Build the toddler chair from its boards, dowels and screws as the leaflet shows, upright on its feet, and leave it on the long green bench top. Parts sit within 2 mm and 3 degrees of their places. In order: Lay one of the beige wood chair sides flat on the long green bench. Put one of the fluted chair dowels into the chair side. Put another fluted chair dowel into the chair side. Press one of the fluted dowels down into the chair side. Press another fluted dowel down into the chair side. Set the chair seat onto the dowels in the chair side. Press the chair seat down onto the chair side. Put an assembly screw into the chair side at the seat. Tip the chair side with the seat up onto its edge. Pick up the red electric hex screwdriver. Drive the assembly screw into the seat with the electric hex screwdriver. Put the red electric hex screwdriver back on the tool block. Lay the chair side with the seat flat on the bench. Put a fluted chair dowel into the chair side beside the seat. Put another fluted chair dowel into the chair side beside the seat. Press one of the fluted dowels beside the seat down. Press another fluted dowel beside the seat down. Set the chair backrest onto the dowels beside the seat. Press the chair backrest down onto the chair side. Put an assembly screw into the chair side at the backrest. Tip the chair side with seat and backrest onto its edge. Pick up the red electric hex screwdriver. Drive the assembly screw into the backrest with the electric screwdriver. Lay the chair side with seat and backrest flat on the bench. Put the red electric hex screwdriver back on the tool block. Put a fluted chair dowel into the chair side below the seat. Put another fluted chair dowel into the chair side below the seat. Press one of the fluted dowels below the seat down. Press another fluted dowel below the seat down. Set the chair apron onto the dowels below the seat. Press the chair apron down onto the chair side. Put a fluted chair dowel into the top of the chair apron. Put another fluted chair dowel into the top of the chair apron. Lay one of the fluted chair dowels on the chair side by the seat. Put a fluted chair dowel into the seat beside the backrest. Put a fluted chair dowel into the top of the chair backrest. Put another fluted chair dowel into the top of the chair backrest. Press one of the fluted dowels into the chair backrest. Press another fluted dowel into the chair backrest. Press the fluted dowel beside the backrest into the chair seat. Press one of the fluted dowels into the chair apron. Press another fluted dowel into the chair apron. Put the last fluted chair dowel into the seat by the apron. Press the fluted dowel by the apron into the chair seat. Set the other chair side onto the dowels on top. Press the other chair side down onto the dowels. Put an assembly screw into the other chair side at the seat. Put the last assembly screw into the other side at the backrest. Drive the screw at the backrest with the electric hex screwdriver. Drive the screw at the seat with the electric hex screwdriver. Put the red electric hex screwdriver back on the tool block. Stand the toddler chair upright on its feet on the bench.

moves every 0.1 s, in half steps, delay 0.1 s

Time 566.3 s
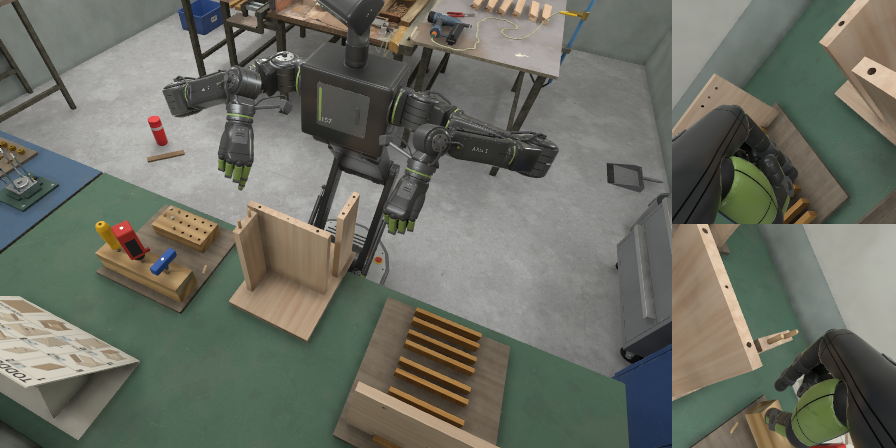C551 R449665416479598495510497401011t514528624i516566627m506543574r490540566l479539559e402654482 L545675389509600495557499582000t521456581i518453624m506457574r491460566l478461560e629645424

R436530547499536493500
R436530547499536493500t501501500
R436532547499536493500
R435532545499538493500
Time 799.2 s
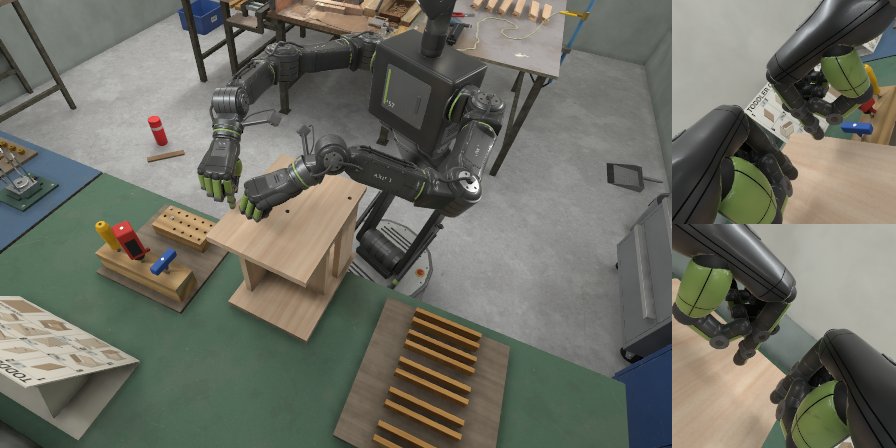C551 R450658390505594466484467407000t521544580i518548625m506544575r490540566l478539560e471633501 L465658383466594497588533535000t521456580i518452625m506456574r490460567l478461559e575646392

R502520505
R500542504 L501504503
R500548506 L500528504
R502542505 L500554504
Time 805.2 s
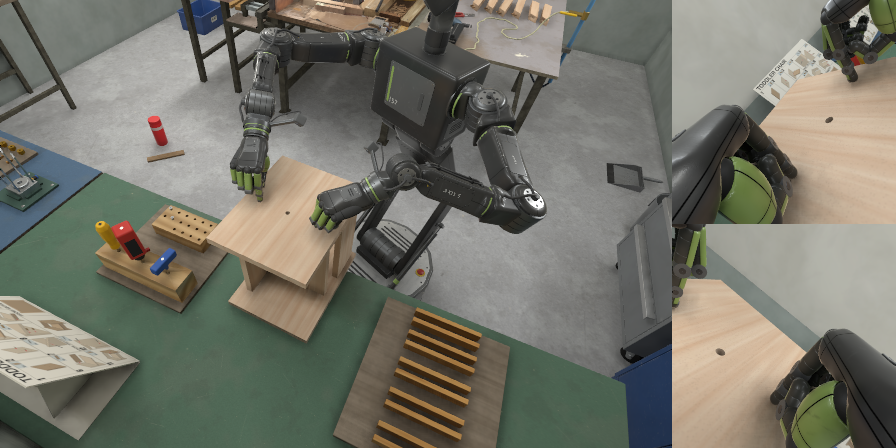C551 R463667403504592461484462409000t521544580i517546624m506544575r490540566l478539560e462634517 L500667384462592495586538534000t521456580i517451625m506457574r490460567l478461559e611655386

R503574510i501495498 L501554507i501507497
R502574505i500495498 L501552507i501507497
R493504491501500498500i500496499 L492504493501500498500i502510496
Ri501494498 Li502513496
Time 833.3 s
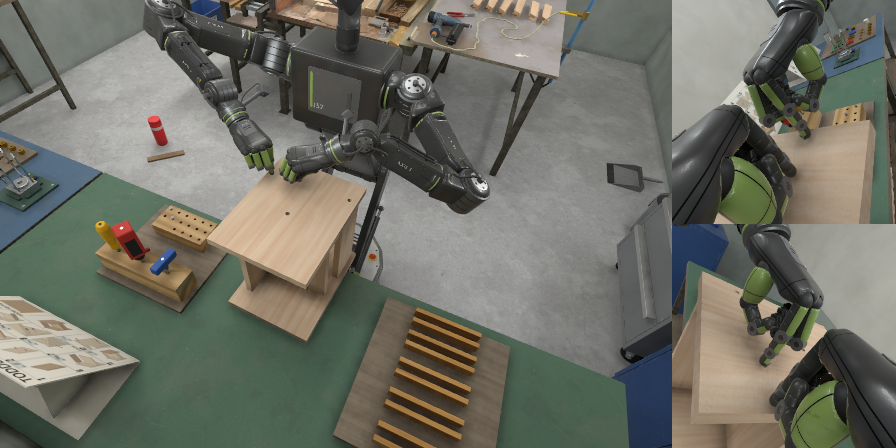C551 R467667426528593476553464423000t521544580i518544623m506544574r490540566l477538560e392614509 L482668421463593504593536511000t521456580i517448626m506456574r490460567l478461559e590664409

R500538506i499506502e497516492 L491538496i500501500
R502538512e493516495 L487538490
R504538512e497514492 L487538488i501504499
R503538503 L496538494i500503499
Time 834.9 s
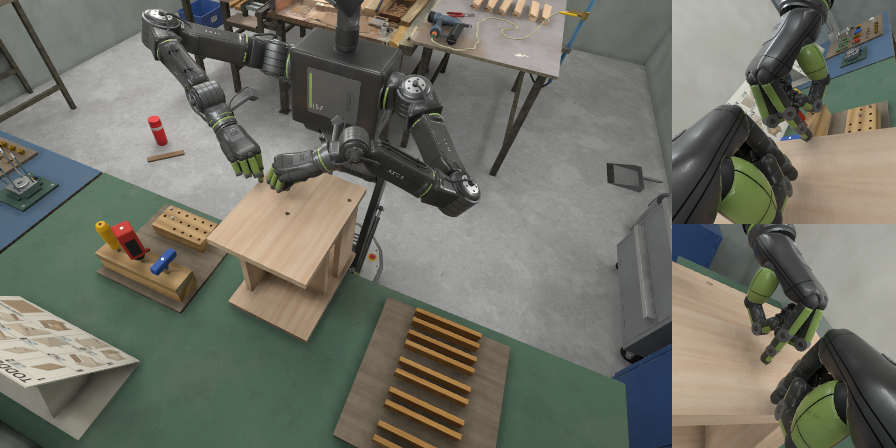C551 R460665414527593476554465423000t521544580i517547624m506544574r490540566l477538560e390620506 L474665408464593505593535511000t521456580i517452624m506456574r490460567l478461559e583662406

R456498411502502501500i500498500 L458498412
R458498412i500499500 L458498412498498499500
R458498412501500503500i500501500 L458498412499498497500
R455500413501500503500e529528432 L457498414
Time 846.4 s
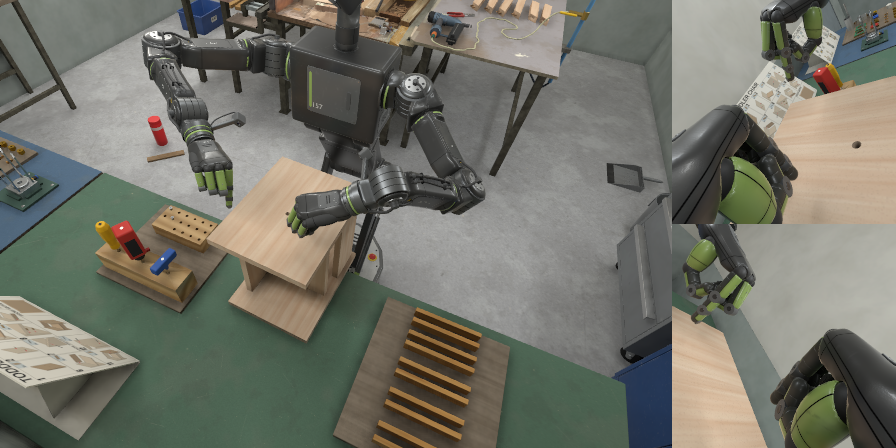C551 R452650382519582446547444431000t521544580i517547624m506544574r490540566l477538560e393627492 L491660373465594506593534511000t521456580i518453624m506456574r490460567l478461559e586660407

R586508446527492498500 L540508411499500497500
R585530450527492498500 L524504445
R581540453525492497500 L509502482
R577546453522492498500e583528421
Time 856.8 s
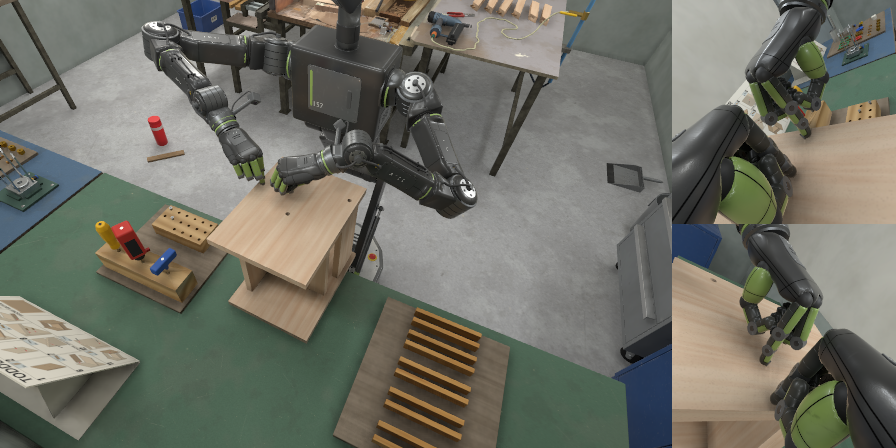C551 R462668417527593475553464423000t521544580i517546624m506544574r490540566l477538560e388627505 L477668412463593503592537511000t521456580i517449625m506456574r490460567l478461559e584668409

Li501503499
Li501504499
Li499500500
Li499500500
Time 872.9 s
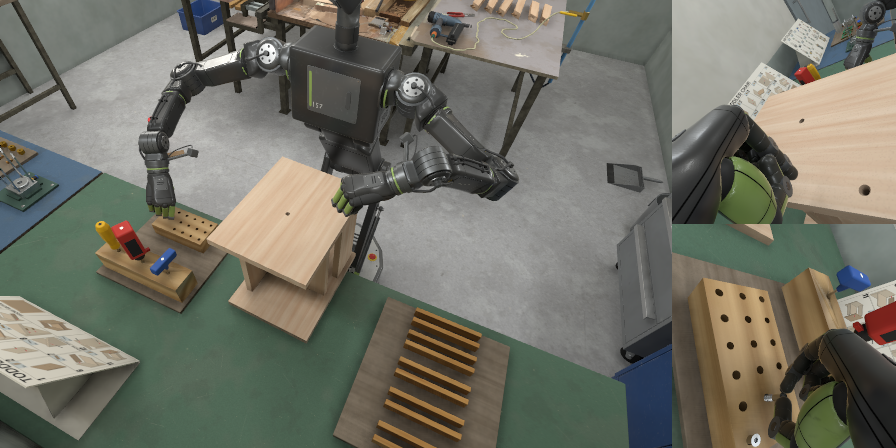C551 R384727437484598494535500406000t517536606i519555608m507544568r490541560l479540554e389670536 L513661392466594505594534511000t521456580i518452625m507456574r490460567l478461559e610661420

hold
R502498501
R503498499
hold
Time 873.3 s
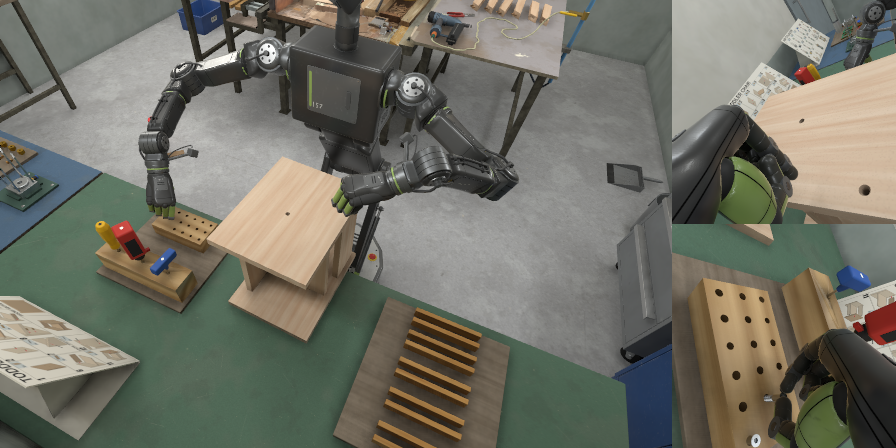C551 R384727437484599494535500406000t517536606i519555608m507544568r490541560l479540554e389670535 L513661392466594505594534511000t521456580i518452625m507456574r490460567l478461559e610661420

hold
R501498503
Rt500501500l500500501
Ri500499500l500500501
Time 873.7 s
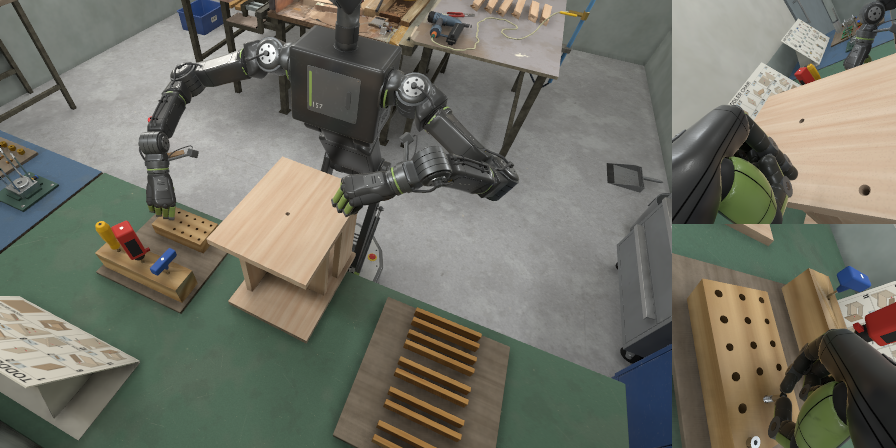C551 R384727437484599494535500406000t517536606i519555608m507544568r490541560l479540554e389671535 L513661391466594505594534511000t521456580i518452625m507456574r490460567l478461559e610661420

R502496501t500499500i500501500l500500499
Rt500497500i500503500l500500499
Rt500494502i499505500
Rt500495501i499508500m500500502r500500502l500500502
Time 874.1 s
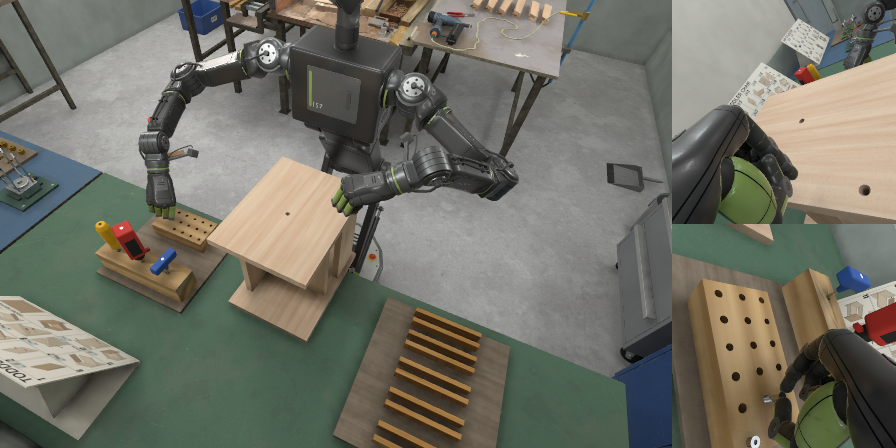C551 R384727437484599494535500406001t517535606i519556608m507544568r490542560l478540554e389671535 L513661392466594505594534511000t521456580i518452625m507456574r490460567l478461559e610661420

Rt500497500m500499504l501499503
Rr500500502
Rm500500504r500500502l501499502
Rr500500502l500500502
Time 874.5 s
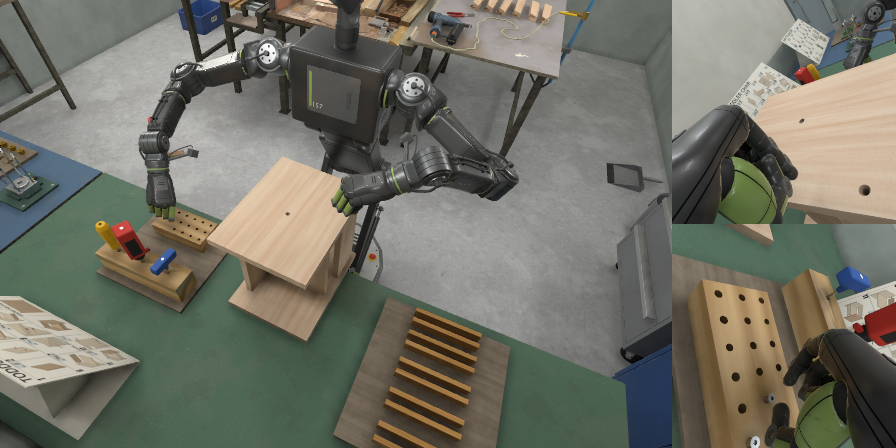C551 R384727437484599494535500406009t517530606i518564608m507543571r490541562l479539557e389671535 L513661392466594505594534511000t521456580i518452625m507456574r490460567l478461559e610661420

Rr500500502
R501496503
Rr500499501l500500501
Rr500499501
Rm500500501
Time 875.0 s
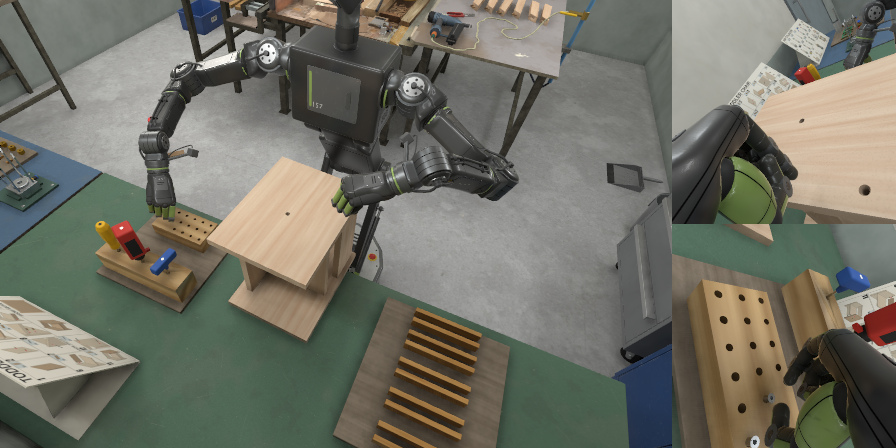C551 R384727437484599494535500406009t517530606i518565608m507544574r490540566l478539559e389670535 L513661392466594505594534511000t521456580i518452625m507456574r490460567l478461559e610661420

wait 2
R501508503
R500520504
R500524504
R499520502
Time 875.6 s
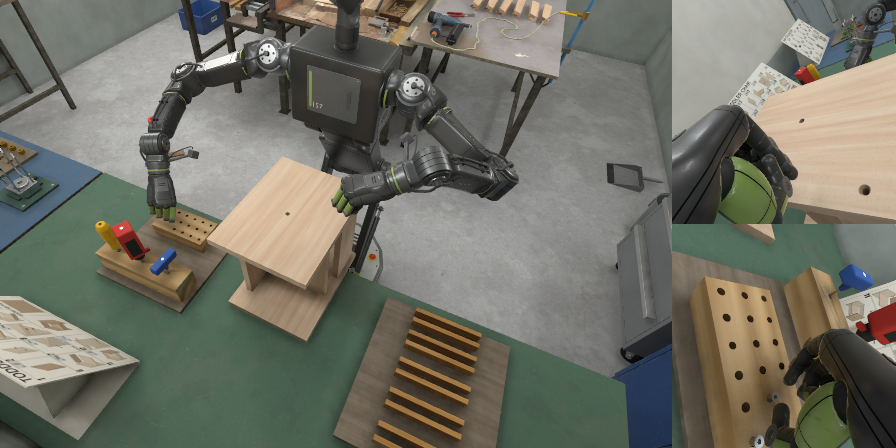C551 R384729437484599494535500406009t517530606i518565608m507544574r490540566l478539559e389671535 L513661392466594505593534511000t521456580i518452625m507456574r490460567l478461559e610661420

R499510502
hold
Rt501499500
hold
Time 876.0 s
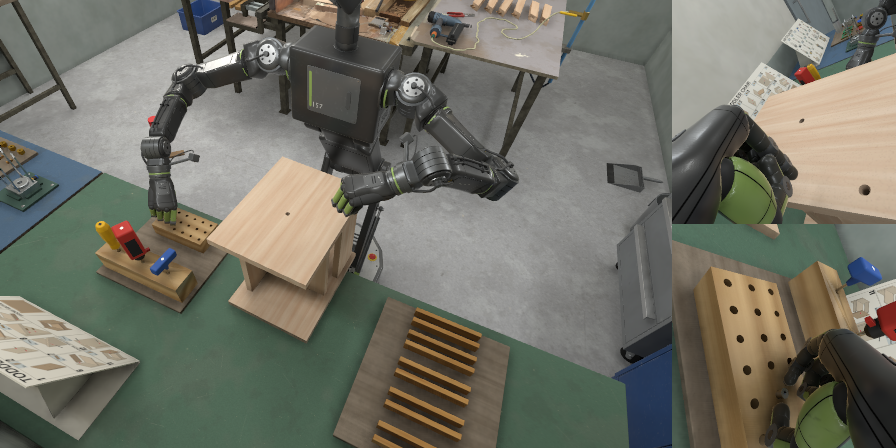C551 R384732437484598494535500406009t517530606i518565608m507544574r490540566l478539559e390672535 L513661392466594505593534511000t521456580i518452625m507456574r490460567l478461559e610661420

R502500501
R502504501
R502510501
hold
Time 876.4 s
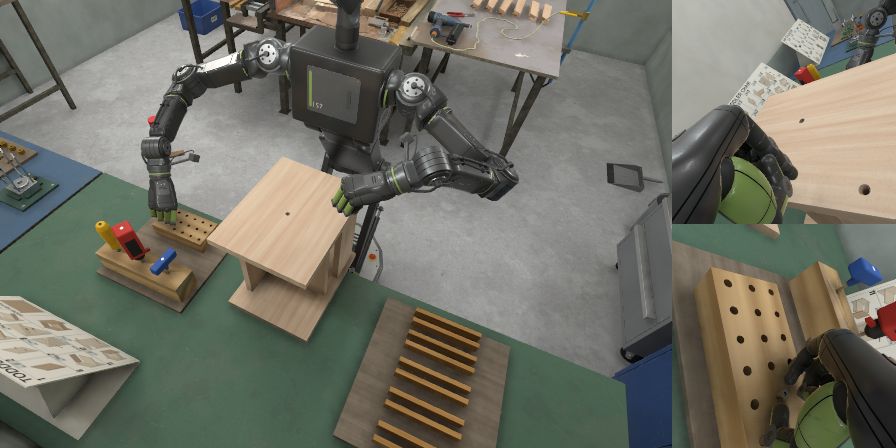C551 R384732437484598494535500406010t517529606i518565608m507544574r490540566l478539559e390672535 L513661392465594505593534511000t521456580i518452625m507456574r490460567l478461559e610661420

Rt501504501i500495500
R501510503
Rt501504500i501495500
Rt501503500i501495500
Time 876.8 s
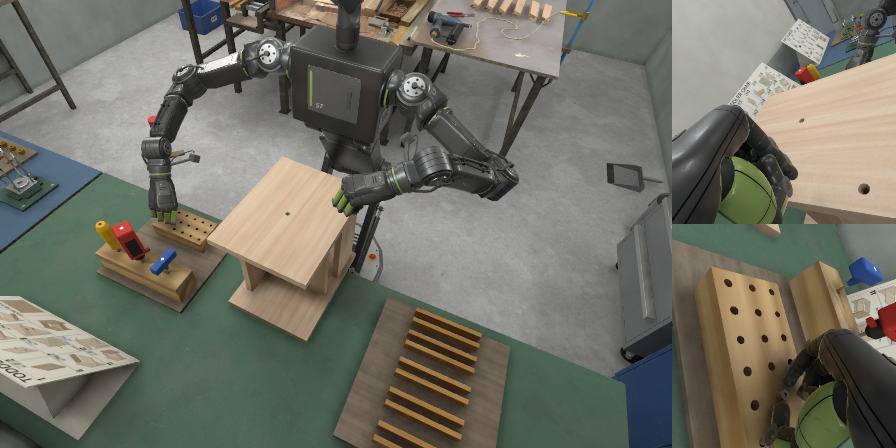C551 R384732437483598494535501406007t517531606i518562608m507544574r490540566l478539559e390673535 L514661392465594505593534511000t521456580i518452625m507456574r490460567l478461559e610661420

Rt501503500i501495500
Rt501503500i500495500
Rt501504500i499500500
Rt501500499i500499499
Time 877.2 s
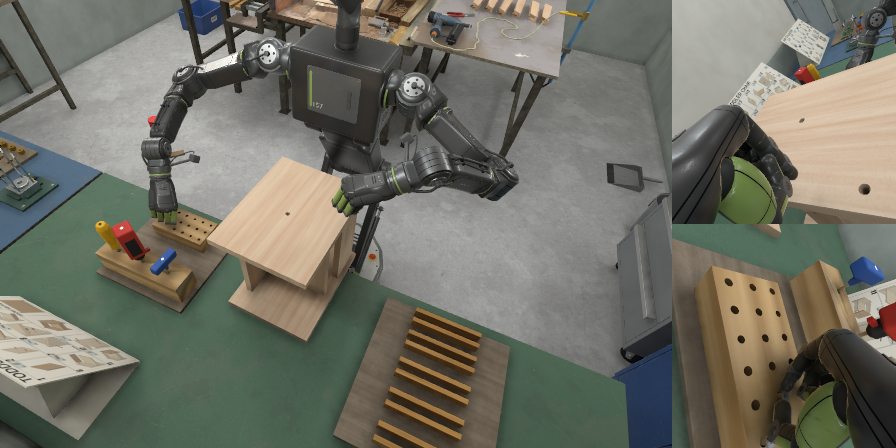C551 R384732437483598494535501406001t516534607i519556608m507544574r490540566l478539559e390673534 L513661391465594505593534511000t521456580i518452625m507456574r490460567l478461559e610661420

Rt502502498i501496498m500500497r500500498l501501498
Ri501496498r500500497
Rt502503499m500500497r500500497l501500497
Ri500496499m500500497r500500497l500500498
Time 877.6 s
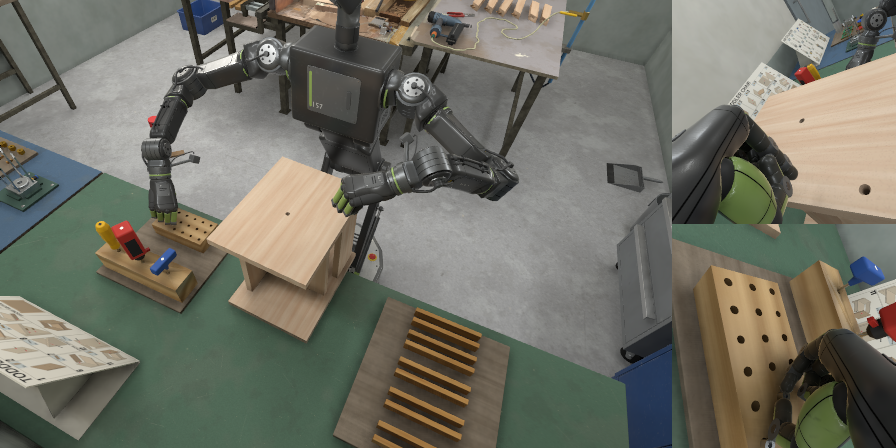C551 R384733437484598494535500406000t516534606i519555607m507544573r490541565l479539558e390673534 L513661391465594505593534511000t521456580i518452625m507456574r490460567l478461559e610661420

Rm500500497r500500497l500500498
Rm500500497r500500497l500500498
hold
Rm500500497r500501498l500501498
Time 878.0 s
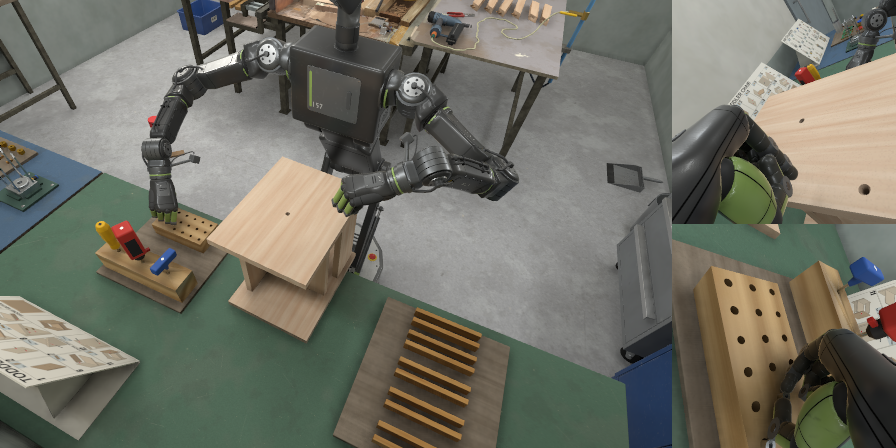C551 R384733437484598494535500406000t517535606i519555608m507544569r490540560l479540555e390673535 L513661392465594505593534511000t521456580i518452625m507456574r490460567l478461559e610661420

hold
hold
Rm500501498r500501499l500501499
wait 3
R500502504
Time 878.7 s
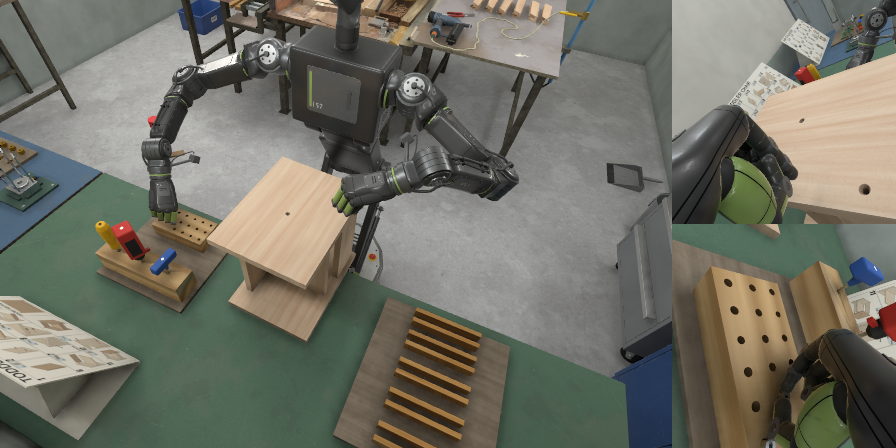C551 R384733437484598494535500406000t517535606i519555608m507545564r490542558l478541552e390673535 L513661391465594505593534511000t521456580i518452625m507456574r490460567l478461559e610661420

R500496504
R500488504
R500480504t500502499i501496498
R501476503t499501499i501497498m500499502l501499501
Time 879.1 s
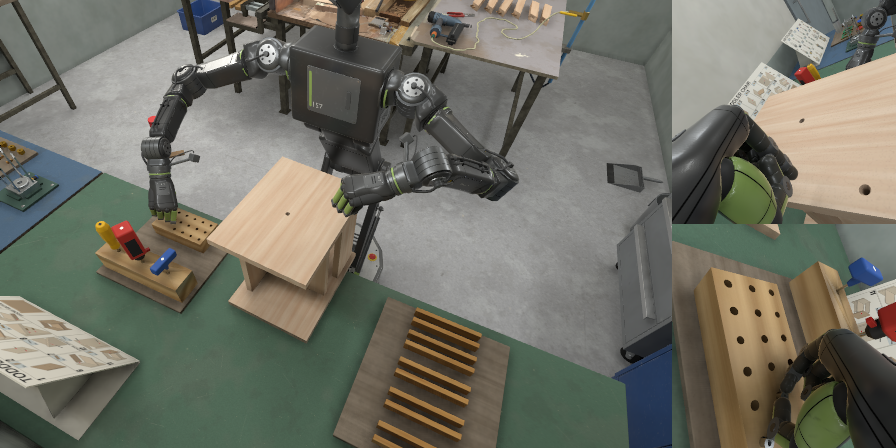C551 R384731437484599494535500406000t518535606i519555608m507545564r490542558l478541552e390672535 L513661391466594505594534511000t521456580i518452625m507456574r490460567l478461559e610661420

R501478503t500501499r500500501
R499478502i500499499m500499503r500500502l501499502
R500486500
hold
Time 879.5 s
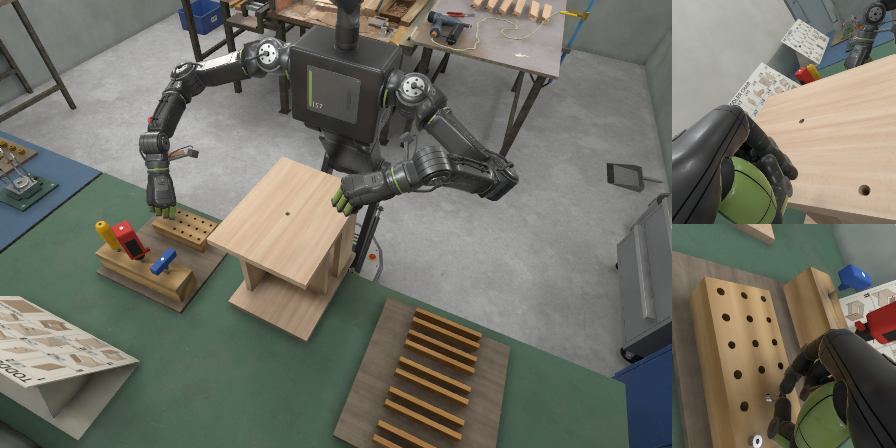C551 R384727437484598494535500406000t517535606i519554608m507544567r490542559l479540554e389671536 L513661392465594505593534511000t521456580i518452625m507456574r490460567l478461559e610661420

R502498501
hold
hold
hold
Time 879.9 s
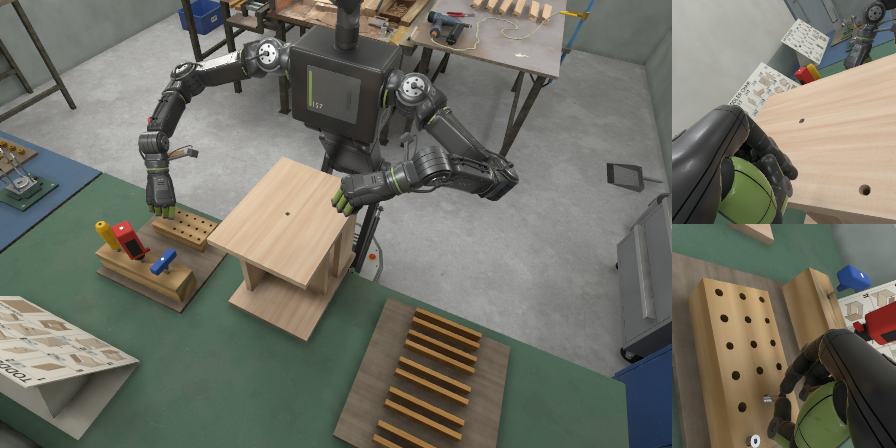C551 R384727437484599494535500406000t518535606i519555608m507544567r490542560l479540554e389671535 L513661391466594505594534511000t521456580i518452625m507456574r490460567l478461559e610661420

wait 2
Rt500501500i500499500
R502496501t500498500i500502500
Rt500496500i499504500
Rt500493501i499509500m500500501r500500501l500500501
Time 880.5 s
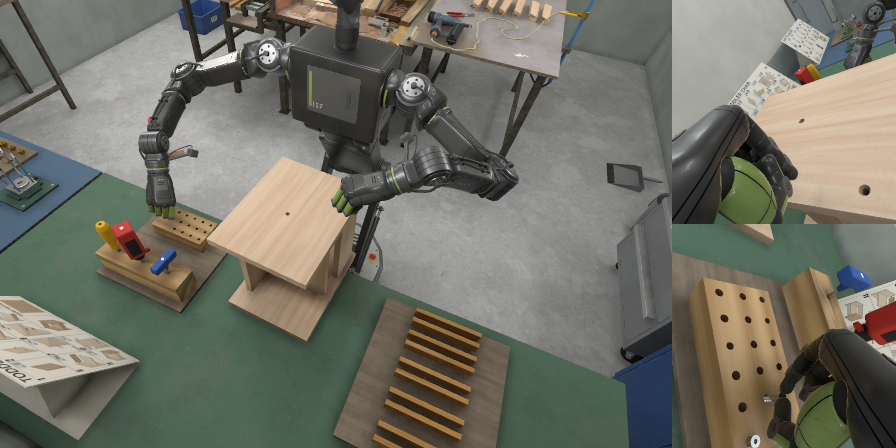C551 R384727437484599494535500406000t517535606i519555608m507544567r490542560l479540554e389671535 L513661392466594505594534511000t521456580i518452625m507456574r490460567l478461559e610661420

Rt500496500i499508500m500499503r500499503l500500502
Rm500500505r500498503
Rm499500505r500498503l500500502
Rr500500502
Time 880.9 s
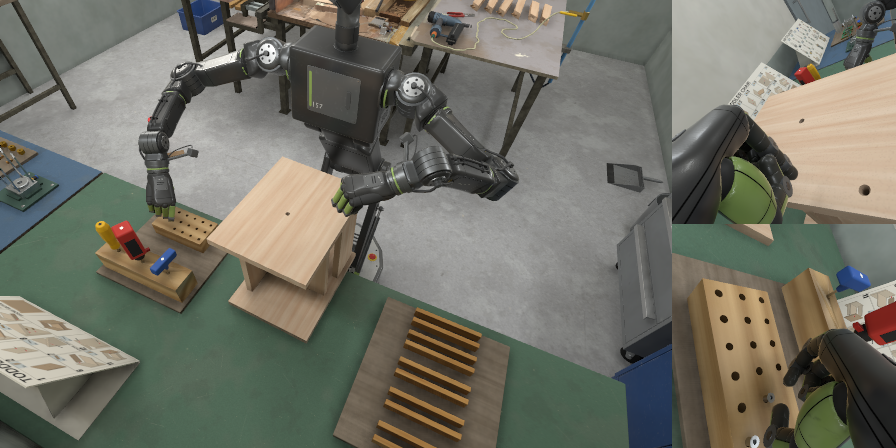C551 R384727437484598494535500406009t517529606i518564608m507543571r490541562l479540556e389671535 L513661392466594505594534511000t521456580i518452625m507456574r490460567l478461559e610661420

Rr500500502l500500502
R501496503
Rt500500501m500500501r500500502
Rl500499501
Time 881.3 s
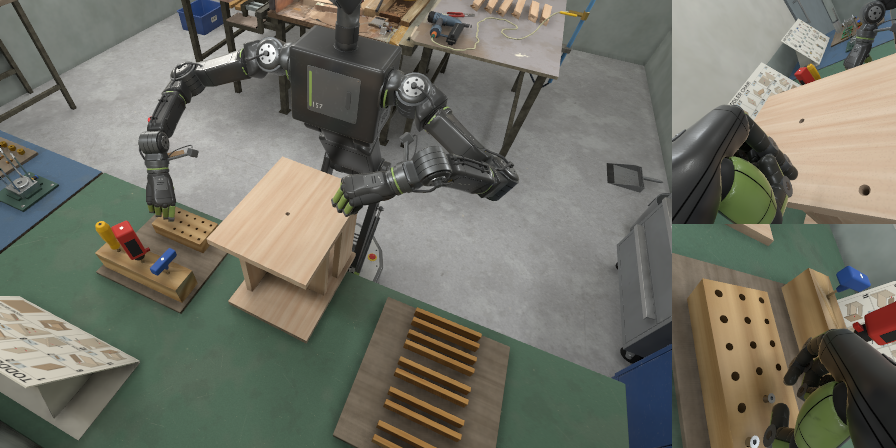C551 R384727437484599494535500406010t518529606i518565608m506543573r491540565l479540558e389670535 L513661392466594505594534511000t521456580i518452625m507456574r490460567l478461559e610661420

hold
hold
R501508503
R500520504
R500524504
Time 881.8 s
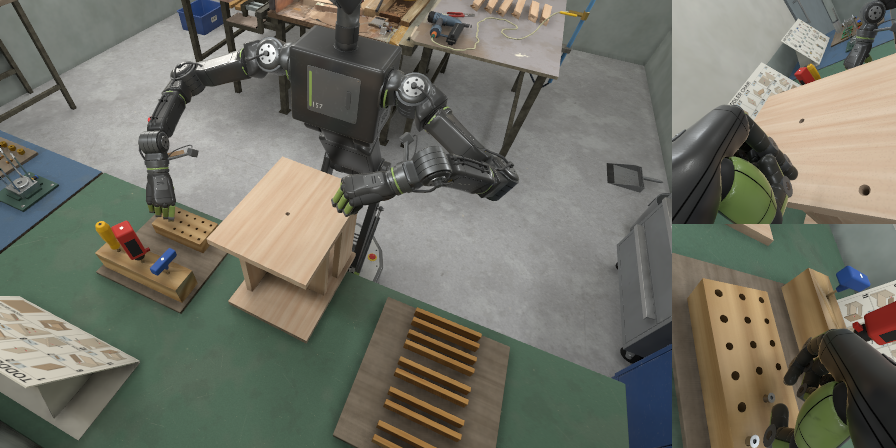C551 R384727437484598494535500406010t518529607i518565608m506543574r491540566l478539559e389671536 L513661392466594505594534511000t521456580i518452625m507456574r490460567l478461559e610661420

R501518503
R502510501
hold
R501500503
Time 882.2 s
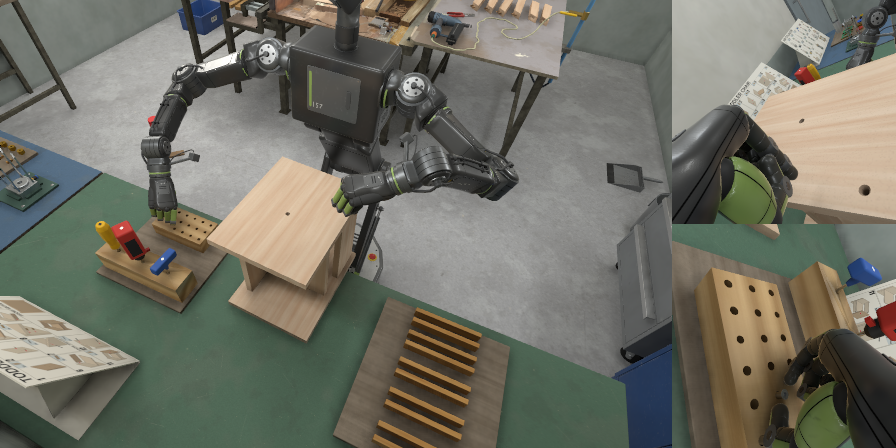C551 R384732437484598494535500406010t517529607i518565608m506543574r491540566l478539559e390672535 L513661392466594505594534511000t521456580i518452625m507456574r490460567l478461559e610661420

hold
hold
R501506503
R501510503t500505499i500495500
R501510503t500505500
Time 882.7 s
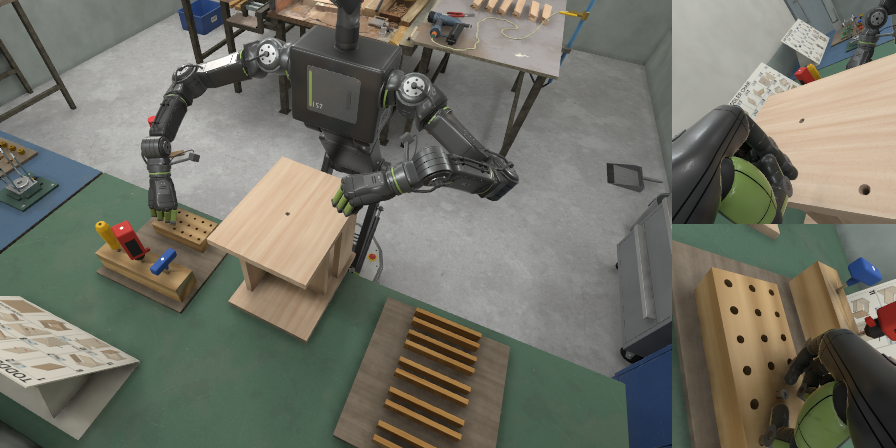C551 R384732437484598494535500406010t517529606i518565608m506543574r491540566l478539559e390672535 L513661392465594505593534511000t521456580i518452625m507456574r490460567l478461559e610661420

Ri501495500
Ri501495500
Rt501502500i500495500
Rt501502500i500495500
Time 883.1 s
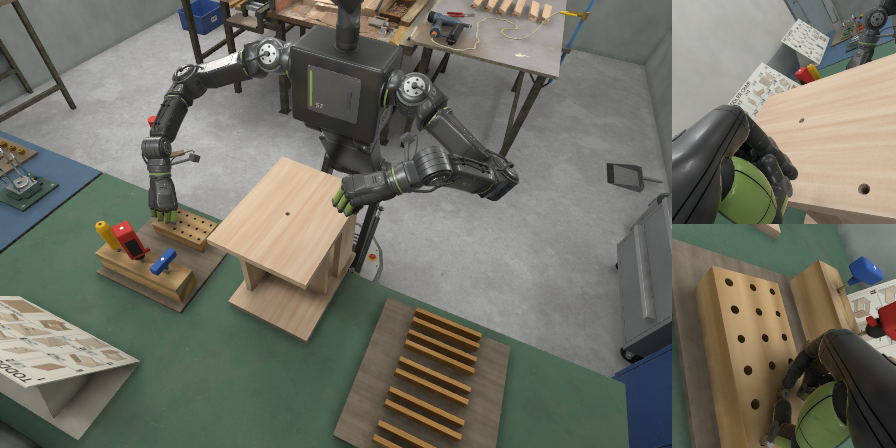C551 R384732437483598494535500406002t516534606i519559608m506543574r491540566l478539559e390673535 L513661391465594505593534511000t521456580i518452625m507456574r490460567l478461559e610661420

Rt501498500i500499499
Rt501500499i500498499m500501499r500500499
Rt502502498i501497498m500500497r500500497l501500497
Rm500500497
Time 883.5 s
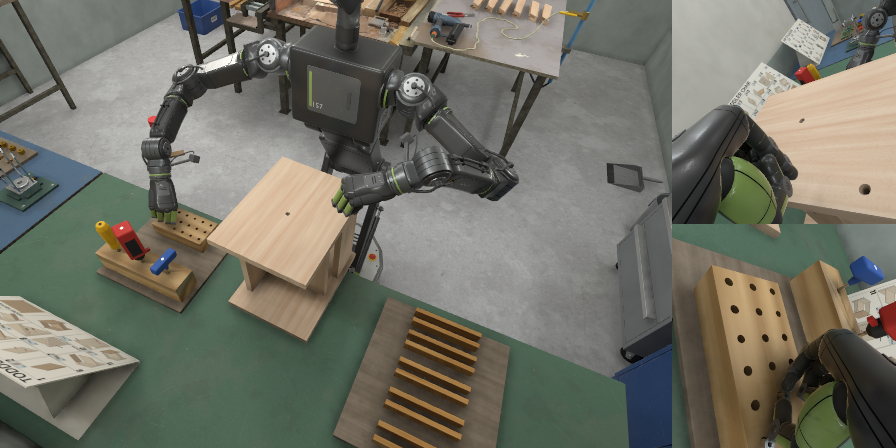C551 R384733437484598494535500406000t516534606i519557608m506543574r491540566l478539559e390673535 L513661391465594505593534511000t521456580i518452625m507456574r490460567l478461559e610661420

Rt502503500i501496499m500500497r500500497
Rt501502500m500500497r500500497l500500498
Rm500500497l500500498
Rm500500497r499500497l500501498
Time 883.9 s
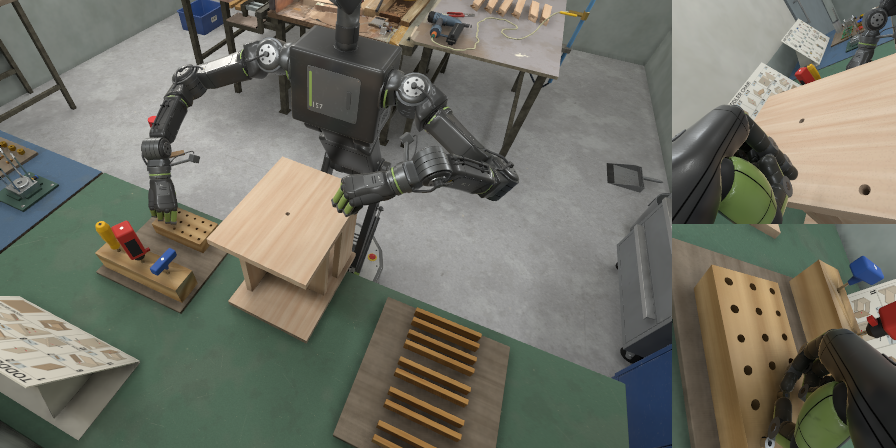C551 R384733437484598494535500406000t517535606i519556608m506543570r491540562l479539556e390673535 L513661391465594505593534511000t521456580i518452625m507456574r490460567l478461559e610661420

hold
Rm500500497r500501498l500501498
hold
hold
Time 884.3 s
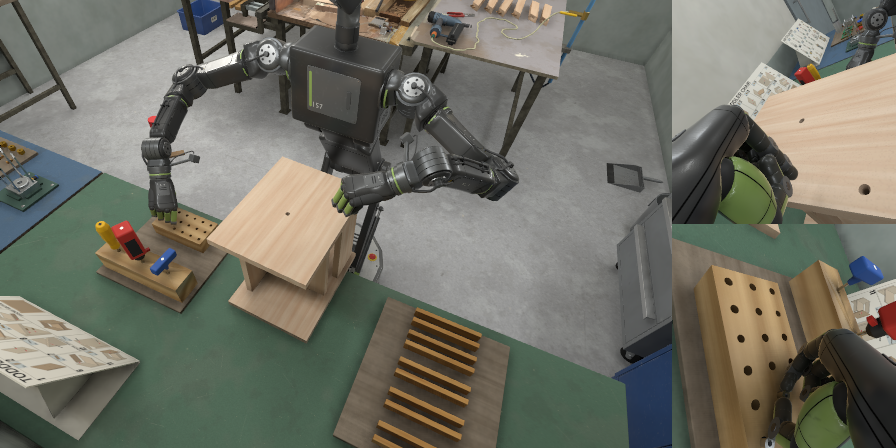C551 R384733437484598494535500406000t517535606i519556608m506543566r490540559l479540554e390673535 L513661391465594505593534511000t521456580i518452625m507456574r490460567l478461559e610661420

Rm500501499r500501499l500501499
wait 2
R502496505
R502488505
R500480504
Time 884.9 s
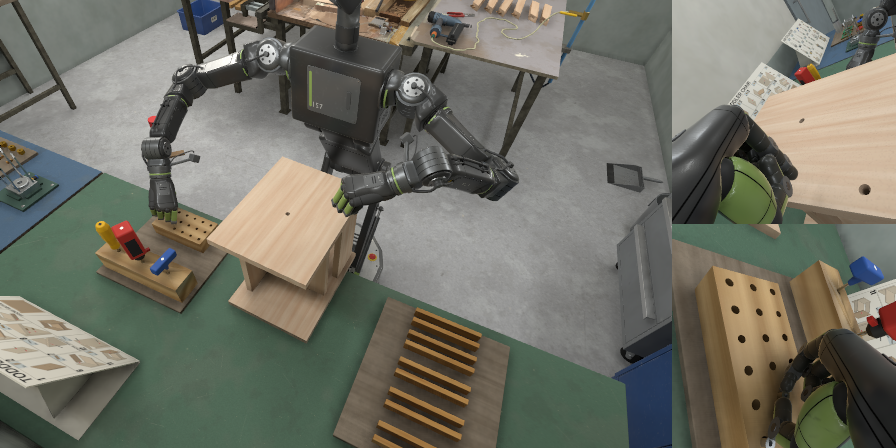C551 R384732437484599494535500406000t517535606i519556608m506544564r490542558l478541552e390673535 L513661391466594505593534511000t521456580i518452625m507456574r490460567l478461559e610661420

R499476502t500501499i500497498m500500501
R499478502i500498499m500500502r499500501l501499501
R500478500i500499499l501499502
Rt500502500i500498500m500500502r500500502
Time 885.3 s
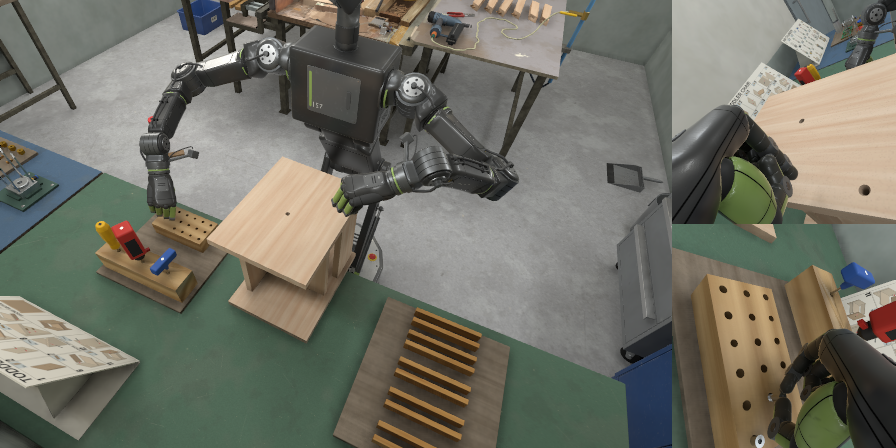C551 R384728438484599494535500406000t517535606i519555607m506544566r490541558l479541553e389671536 L513661392465594505593534511000t521456580i518452625m507456574r490460567l478461559e610661420

R502492501
hold
hold
Rm500500501
Rt500501500i500499500
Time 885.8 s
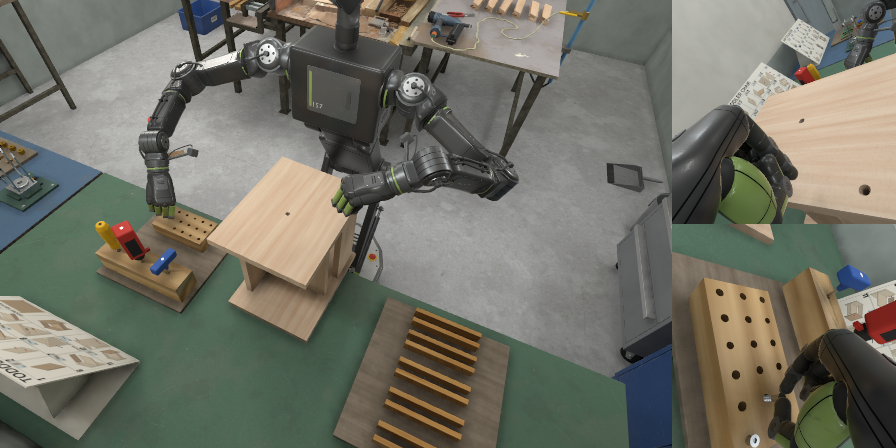C551 R384727437484598494535500406000t517535606i519555608m506544567r490541560l479540554e389670536 L513661392466594505594534511000t521456580i518452625m507456574r490460567l478461559e610661420

Rt500499500i500501500m500500499
Rt500496500i500503500m500500499
Rt500494501i499506500
Rt500495500i499509500m500499503r500500502l500500502
Rm500500505l500498503
